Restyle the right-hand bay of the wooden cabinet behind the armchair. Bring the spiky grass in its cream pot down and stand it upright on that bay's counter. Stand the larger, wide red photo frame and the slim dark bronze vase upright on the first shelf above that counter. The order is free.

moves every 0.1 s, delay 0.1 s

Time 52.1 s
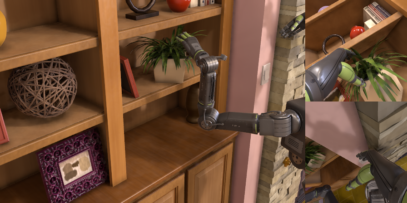C525 R667620720424558470492537592096t515488623i521606624m504606625r487607622l472604602e754642718 L537630684458542580520591463096t515508624i521397625m504397625r488397622l473402605e563704645

L504499494
hold
hold
hold
L505498493t500504499i500497499m500496500r500496500l499494497
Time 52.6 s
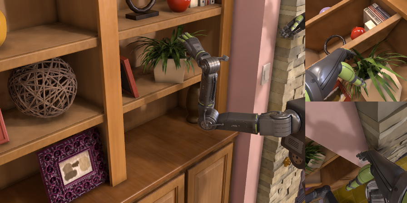C525 R667620720424558470492537592096t515488623i521606624m504606625r487607622l472604602e754642719 L537630683458543580520591462096t515508624i521397625m504397625r488397622l473402605e563704645

L509498484
L514498474
L517498466
L519498461
L520498460e493493478
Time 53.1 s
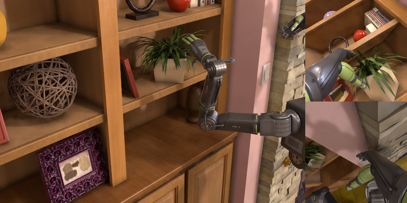C525 R667620720424558470492537592096t515488623i521606624m504606625r487607622l472604602e754642718 L545629669458542580520591463096t515512623i521395624m504393625r488393622l472396602e561702639

L522498467502498502500e494497476
L523496477504496504500
L525493493507494506500
L527491508509491507500
L529490522509488508500
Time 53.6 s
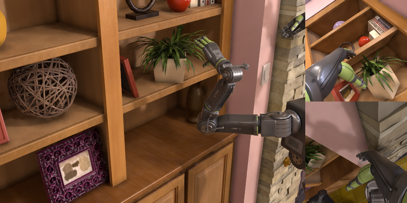C525 R667620720424558470492537592096t515488623i521606624m504606625r487607622l472604602e754642719 L557627661447530579515595473096t515512623i521395624m504393625r488393622l472396602e560702634

L531489529509486507500
L532490534508484505500e505492519
Re498500500 L532491536506483503500e508484526
L529495537504482501500e512480532
L525498537503482500500e517484539
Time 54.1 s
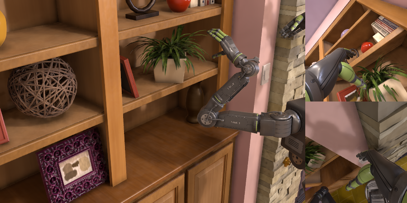C525 R667620720424558470492537592096t515488623i521606624m504606625r487607622l472604602e754642719 L569622678425517565512599488096t515512623i521395624m504393625r488393622l472396602e562699642

R502499499 L520502536501482497500e520486540
L517504534499482495500
L514507530497483493500
L512507525496484491500e525487532
L509507520496486491500e529496534
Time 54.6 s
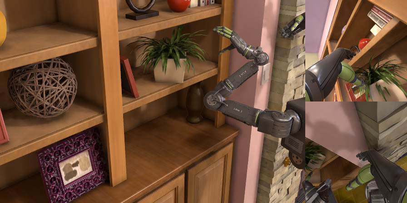C525 R667620720424558470492537592096t515488623i521606624m504606625r487607622l472604602e754642719 L577626697410527534526596492096t515512623i521395624m504393625r488393622l472396602e575688666

L507507516496488492500e533505535
L504507512496492493500e527511528
L503504507498495495500e518507517
L501502502499497498500e508503507
hold
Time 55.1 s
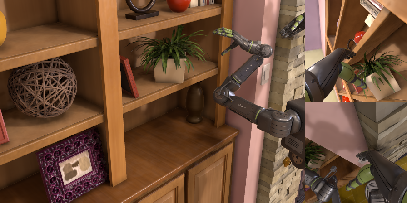C525 R668620721424558470492537592096t515488623i521606624m504606625r487607622l472604602e754642718 L579630703410538519537593492096t515512623i521395624m504393625r488393622l472396602e586691679

hold
hold
hold
hold
L500499498
L499499498
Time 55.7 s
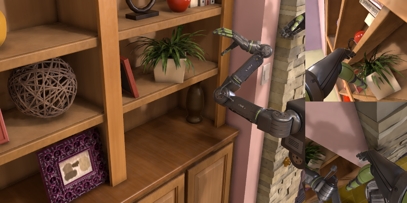C525 R668620720424558470492537592096t515488623i521606624m504606625r487607622l472604602e754642718 L579630703409538519537593492096t515512623i521395624m504393625r488393622l472396602e586691679

hold
hold
hold
hold
Le510510509
Le521517517
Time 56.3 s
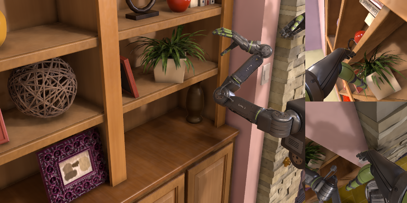C525 R668620720424558470492537592096t515488623i521606624m504606625r487607622l472604602e754642718 L579629702409538519537593492096t515512623i521395624m504393625r488393622l472396602e588692680

Le527521520
Le530519520
Le531518517
L500499498e534516516
Le529512512
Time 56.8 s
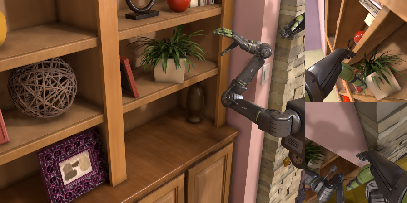C525 R668620721424558470492537592096t515488623i521606624m504606625r487607622l472604602e754642719 L579630703410538520537593492096t515512623i521395624m504393625r488393622l472396602e600700689

hold
hold
hold
hold
L498499498
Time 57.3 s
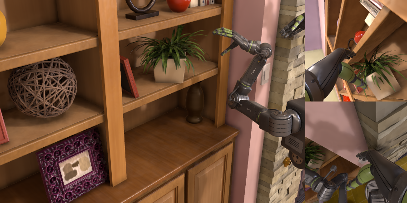C525 R668620720424558470492537592096t515488623i521606624m504606625r487607622l472604602e754642719 L579629702409538519537593492096t515512623i521395624m504393625r488393622l472396602e607703692

L493499500500500499500
L485499502500500497500
L475500505499500495500
L467500506499500495500
L463499507499500496500e477498490
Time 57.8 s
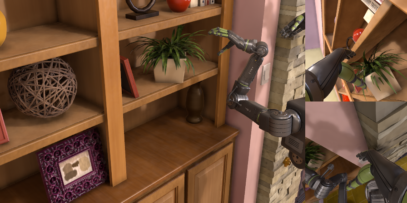C525 R668620720424558470492537592096t515488623i521606624m504606625r487607622l472604602e754642719 L571630704412543519542590491096t515512623i521395624m504393625r488393622l472396602e604702691

L462499508500500498500e467497484
L462499508e464497480
L463499508e472500483
L464499508e482502488
L466499508e487501491
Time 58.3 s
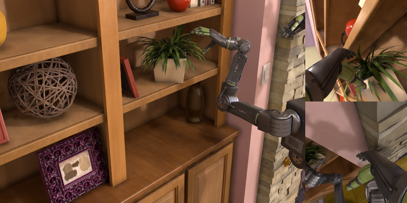C525 R667620720424558470492537592096t515488623i521606624m504606625r487607622l472604602e754642718 L550630708413545518545589491096t515512623i521395624m504393625r488393622l472396602e589702682

L471498506
L477499505
L483498504
L486499502
L493499501
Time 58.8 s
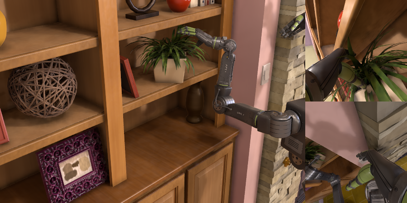C525 R667620720424558470492537592096t515488623i521606624m504606625r487607622l472604602e753642718 L536630711413545519544589491096t515512623i521395624m504393625r488393622l472396602e586702679

hold
L501499499
hold
Lt500495501i500508501m500506500r500505500l500503502
Li500510501
Lt500494501m500506500r500504500l500504502
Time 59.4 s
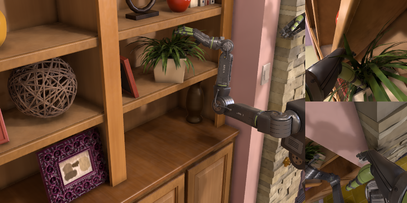C525 R667620720424558470492537592096t515488623i521606624m504606625r487607622l472604602e753642718 L534630712413545519544589491096t515510624i521400625m504397625r488396622l472397603e585702678

Lt500495500i500506500m500506500r500504500l500504502
Lt500496500i500506500m500506500r500504500
Li500507500m500506500r500504500l500501500
L501498498t500501499i500507500m500505500r500504500l500501500
Lt500505499i500507500m500505500r500504500l500499500
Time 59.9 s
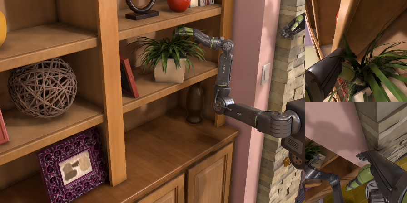C525 R667620720424558470492537592096t515488623i521606624m504606625r487607622l472604602e753642718 L534630712413545519544589491080t515504625i521411625m504406625r488403622l472402605e585702678

Li500506500m500505500r500504500l501509504
Li500506500m500505500r500504500l501516504
Li500506500m500505500r500504500l500502501
Li500505500m500505500r500504500l500505500
Li500505500m500505500r499505500l500505500
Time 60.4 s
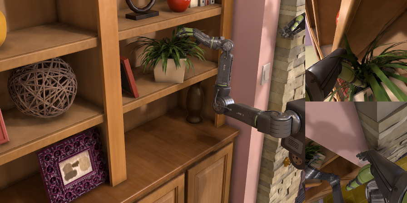C525 R667620720424558470492537592096t515488623i521606624m504606625r487607622l472604602e753642718 L535630711413545519544589491076t515509624i521421625m505414625r488409622l472410609e586702679

Li500505500m499505500r499505500l500507500
Li500504500m499505500r500505500l500505500
Li500504500m500505500r500505500l500505500
Li500504500m500505500r500505500l500506500
L501499499i500504500m500505500r500505500l500505500
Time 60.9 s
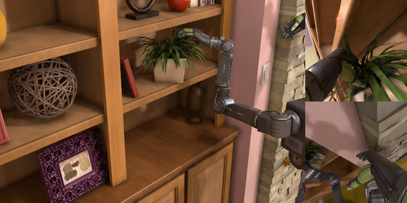C525 R667620720424558470492537592096t515488623i521606624m504606625r487607622l472604602e753642718 L535630711413545519544589491069t515509624i521428625m504422625r487417622l473421609e586702679

Li500504500m500505500r500505500l500505500
Li500504500m500505500r500505500l500505500
Li500504500m500505500r500505500l500505500
Li500504500m500505500r500505500l500499500
Li500504500m500505500r500505500l500499500
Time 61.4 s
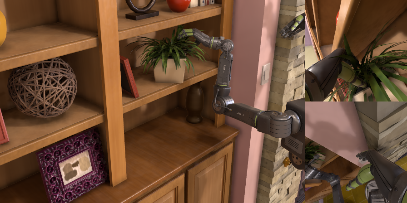C525 R667620720424558470492537592096t515488623i521606624m504606625r487607622l472604602e753642718 L535630712413545519544589491062t515509624i521434625m504430625r487425622l472426609e586702679

Li500504500m500505500r500505500
Li500504500m500505500r500505500
Li500504500m500505500r500505500
Li500499500m500505500r500505500
Li500499500m500505500r500505500
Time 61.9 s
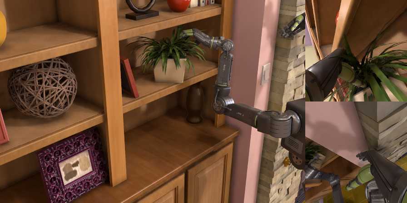C525 R667620720424558470492537592096t515488623i521606624m504606625r487607622l472604602e753642718 L535630712413545519544589491056t515509624i521439626m504437625r487433622l473425609e586702679

Lm500505500r500506500
Lm500505500r500501500
Lm500505500
Lm500505500
Lm500505500
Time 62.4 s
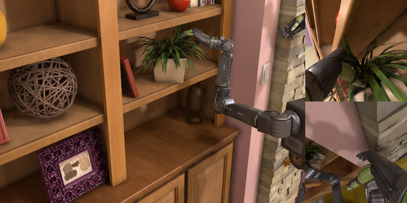C525 R667620720424558470492537592096t515488623i521606624m504606625r487607622l472604602e753642718 L535630712413545519544589491052t515509624i521437626m504445625r487435622l472425609e586702679

Lt500491502i500505499m500501499r500502499
Lt500479503i499510497m500503498r500504499l500501500
Lt501468502i499515495m501505497r500505498l500502500
Lt501468500i499516494m501505497
L501499498500500500500t499470500i499517494m500504498r501506498l500503500
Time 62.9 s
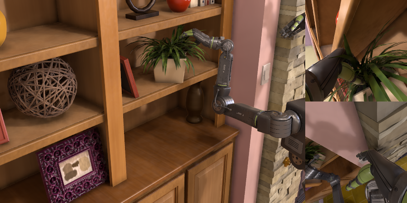C525 R667620720424558470492537592096t515488623i521606624m504606625r487607622l472604602e753642718 L535630712413545519544589491040t517500626i521439625m504450623r487435622l472425609e586702679

Lt499471499r501504499l500502500
Lt498476498l500502500
Lr500504499
hold
L502499499
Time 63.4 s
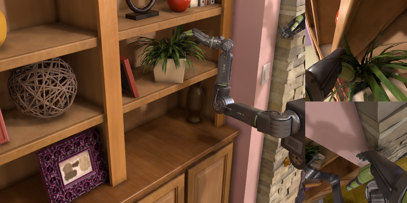C525 R667620720424558470492537592096t515488623i521606624m504606625r487607622l472604602e753642718 L534630711413546519545589491032t519493627i520440625m504452623r487436622l472426609e586701679

hold
hold
hold
hold
hold
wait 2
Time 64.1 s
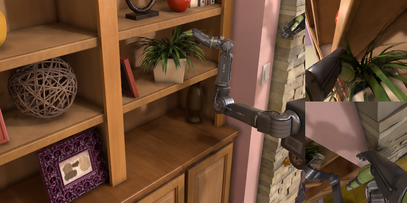C525 R667620720424558470492537592096t515488623i521606624m504606625r487607622l472604602e753642718 L534630711413546519545589491032t519493627i520440625m504452623r487436622l472426609e586701679

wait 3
L503497500501500503500
L503494499502500505500
L503491499503500506500
L503489499503500507500
L504488498503500507500
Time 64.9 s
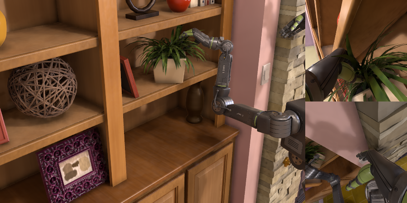C525 R667620720424558470492537592096t515488623i521606624m504606625r487607622l472604602e753642718 L534629712411542519541591493033t518496626i520443625m504453623r487438621l472427609e585702678

L504488496503499507500r500503499l500502500
L505490496
L505491497502500505500
L504493498
L503495498501500504500
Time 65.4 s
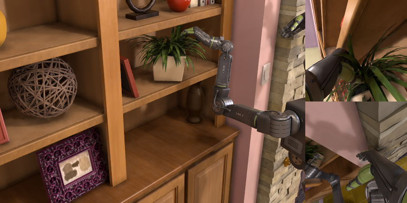C525 R667620720424558470492537592096t515488623i521606624m504606625r487607622l472604602e753642718 L534626712409535520535593496034t516498626i520444624m504454622r487439621l473428609e585703678

hold
L504496498
L507496494502498502500
L510496488503496501500
L517496478504492501500
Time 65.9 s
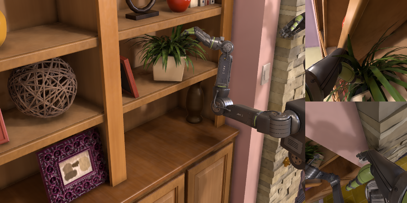C525 R667620720424558470492537592096t515488623i521606624m504606625r487607622l472604602e753642718 L536626710408536518536593498034t517498626i520444624m504454622r487439621l473428609e585703678

L524497468504488500500
L528497460502485501500
L528497455501483502500e499496499
L525496452500482502500e495496496
L520497451500483502500e493494494
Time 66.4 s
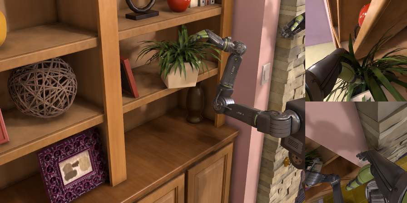C525 R667620720424558470492537592096t515488623i521606624m504606625r487607622l472604602e754642718 L549626688407537494536593512034t516498626i520444624m504454622r487439621l473428609e586701679

L516498450500484502500e490494491
L512498449500484502500e486497488
L510501448500484502500e490500490
Re500500500 L508505449500484502500e493508494
L506508450499484502500
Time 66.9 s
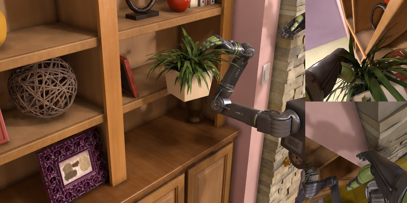C525 R667620720424558470492537592096t515488623i521606624m504606625r487607622l472604602e754642718 L556628660413537468531592523034t516498626i520444624m504454622r487439621l473428609e581701674

L504512451499484502500
L502515451499485502500
L500519453499485502500
Re498500501 L497524456499485502500e478526466
L495529460499485502500e480533460
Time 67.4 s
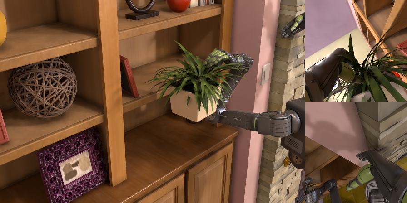C525 R667620720424558470492537592096t515488623i521606624m504606625r487607622l472604602e754642718 L557639633426537444523592530034t516498626i520444624m504454622r487439621l473428609e572711661

L491535468499485501500e490545465
L487540476499486501500e501552469
L485544484499489501500e505555464
L485545489499490502500e508552459
L486548493499492502500e515550460
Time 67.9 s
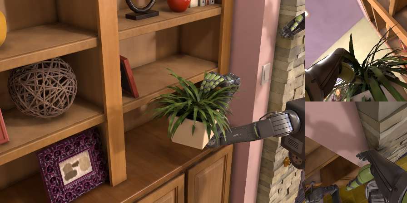C525 R667620720424558470492537592096t515488623i521606624m504606625r487607622l472604602e754642719 L550662619440537429516592535034t516498626i520444624m504454622r487439621l473428609e572737642

L488549496499494501500e520546463
L492550498499496501500e525542466
L496551501499497501500e534543476
L502550504499499501500e542541484
L506550509499502501500e542535482
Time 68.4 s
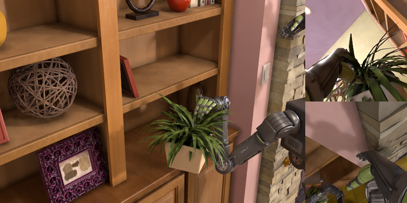C525 R667620720424558470492537592096t515488623i521606624m504606625r487607622l472604602e754642719 L546691618445537425513592536034t516498626i520444624m504454622r487439621l473428609e589761628

L510547515499505501500e538528479
L512543522499508501500
L510535531499511501500e538519498
L505525541499513502500e532513508
L500513547499515502500e515505511
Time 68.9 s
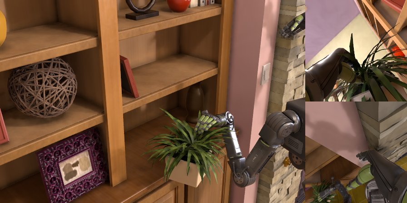C525 R667620720424558470492537592096t515488623i521606624m504606625r487607622l472604602e754642719 L548714633433537435519592533034t516498626i520445624m504454622r487439621l473428609e609773625

L494505549498516502500e502499512
L489500549498516502500e495496514
L485497548499515502500e491494515
L480495545499514503500e487492514
L475495543499514503500e485490513
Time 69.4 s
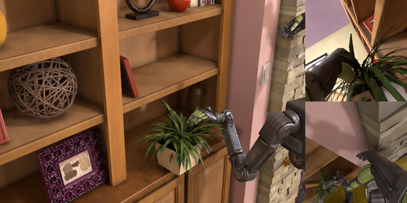C525 R667620720424558470492537592096t515488623i521606624m504606625r487607622l472604602e754642718 L539717660418537456528592527034t516498626i520445624m504454622r487439621l473428609e607771634

L470494541499513503500e483489512
L468494539499513503500e481487512
L466494537499512503500e480487511
L466494535499512503500e480485510
L467492530499511503500e481485509
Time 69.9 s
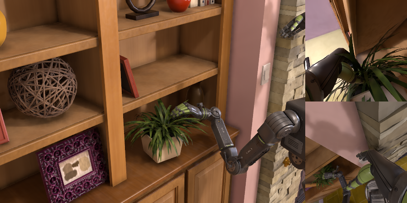C525 R667620720424558470492537592096t515488623i521606624m504606625r487607622l472604602e754642718 L521717680411537474533592520034t516498626i520445624m504454622r487439621l473428609e600766639

L469491524499509503500e481485508
L477491515500506503500e484488505
L485490507500504503500e489491502
L494490501e493494501
L500492498e496497500
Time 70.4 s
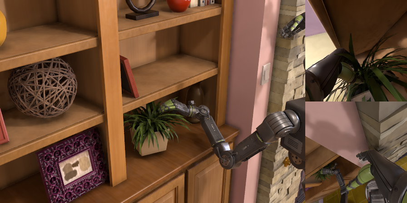C525 R667620720424558470492537592096t515488623i521606624m504606625r487607622l472604602e754642718 L506716690408537485535593515034t516498626i520445624m504454622r487439621l473428609e593760643

Le498498500
hold
hold
hold
L503494498
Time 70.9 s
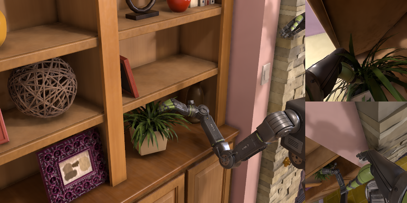C525 R667620720424558470492537592096t515488623i521606624m504606625r487607622l472604602e754642719 L506716690408537485535593515034t516498626i520445624m504454622r487439621l473428609e593759643

L504493498
hold
L503495499499500502500
hold
hold
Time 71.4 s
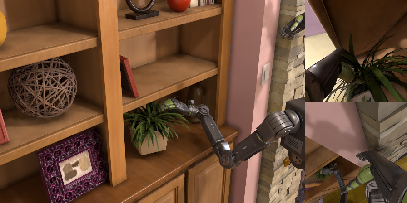C525 R667620720424558470492537592096t515488623i521606624m504606625r487607622l472604602e754642719 L507716690408537485535592514034t516498626i520445624m504454622r487439621l473428609e593759643

L503499499
L503504499
L503507499
L503507499
L503507499499500502500
